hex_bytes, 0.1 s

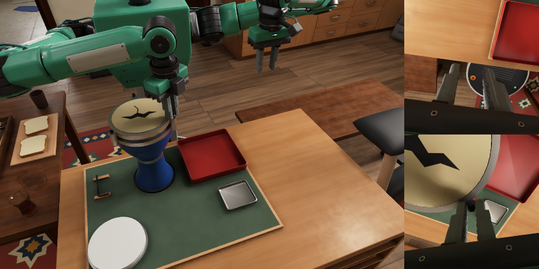R -99 454 585, 1 100 0, 59 0 81, 12. L 176 419 751, 1 100 0, -96 1 -30, 32. Base. Camera 753, -3 68 74, 100 4 0

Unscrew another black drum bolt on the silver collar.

8008008008008037EBC91800800800800800800B5B800800800
